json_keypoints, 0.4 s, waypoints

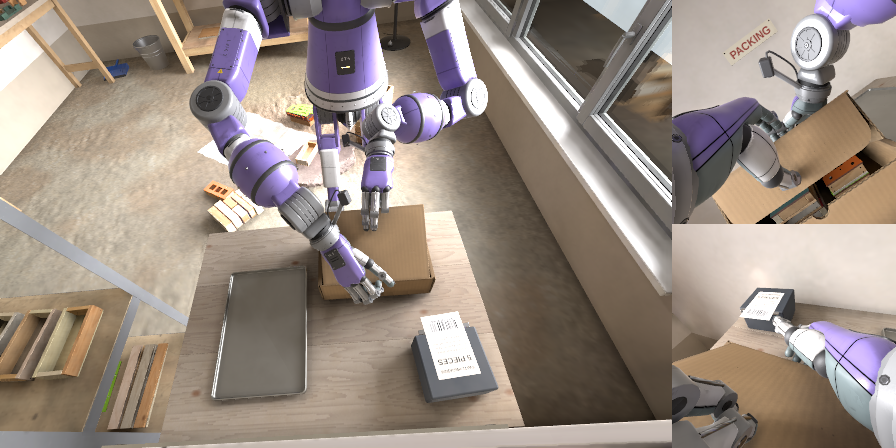R 598 16 79, -20 58 -79, 98 11 -16, 0, tips 65 96 80, 23 80 105, 5 84 111, -13 79 106. L 503 18 146, 53 -8 -85, -84 13 -53, 50, tips 15 -14 125, 23 -79 126, 6 -79 125, -10 -40 66. Base. Camera 896 -21 690, -58 -6 -81, 5 99 -10
{"right": {"points": [620.9, -52.7, 173.7, 587.7, 15.3, 80.1, 607.3, 17.6, 76.9], "thumb": [64.6, 95.6, 80.0], "index": [23.2, 80.2, 104.8], "middle": [4.6, 84.2, 111.4], "ring": [-12.8, 79.0, 106.0]}, "left": {"points": [439.6, 28.0, 247.4, 473.5, 22.7, 127.2, 532.1, 13.5, 164.6], "thumb": [14.9, -13.7, 124.8], "index": [23.3, -78.6, 125.8], "middle": [6.4, -79.0, 125.3], "ring": [-10.3, -40.5, 65.6]}, "base": [0.0, 0.0, 0.000]}

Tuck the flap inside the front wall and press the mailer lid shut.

{"right": {"points": [621.0, -52.4, 173.5, 587.8, 15.7, 79.9, 607.4, 17.9, 76.7], "thumb": [64.9, 96.0, 79.3], "index": [23.2, 80.7, 105.4], "middle": [4.7, 84.0, 111.3], "ring": [-12.5, 77.2, 105.7]}, "left": {"points": [417.5, 30.4, 218.3, 462.9, 23.5, 102.5, 515.2, 15.4, 142.7], "thumb": [16.0, -17.7, 123.9], "index": [23.3, -78.4, 125.7], "middle": [6.4, -78.2, 124.8], "ring": [-9.3, -40.4, 65.9]}}
